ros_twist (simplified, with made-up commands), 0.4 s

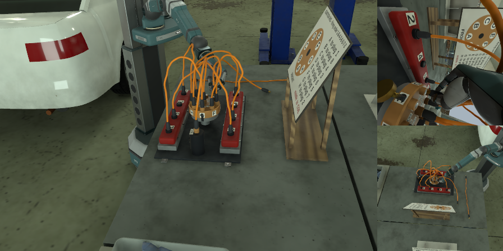R 868 -289 1002, 39 -70 -60, 88 46 4, 3, tips 16 33 123, 16 57 125, 7 45 63. Base. Camera 1786 -1186 1660, -65 52 -55, 66 75 -7

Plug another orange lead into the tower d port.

twist: {linear: {x: 0.000, y: 0.000, z: -0.009}, angular: {x: 0.00, y: 0.00, z: 0.00}}
gripper: {position: 0.000}
thumb: {thumb_x: 0.000, thumb_y: 0.000, thumb_z: 0.000}
index: {index_x: 0.000, index_y: 0.000, index_z: 0.000}
middle: {middle_x: 0.000, middle_y: 0.000, middle_z: 0.000}
cmd_vel: {linear: {x: 0.000, y: 0.000}, angular: {z: 0.000}}
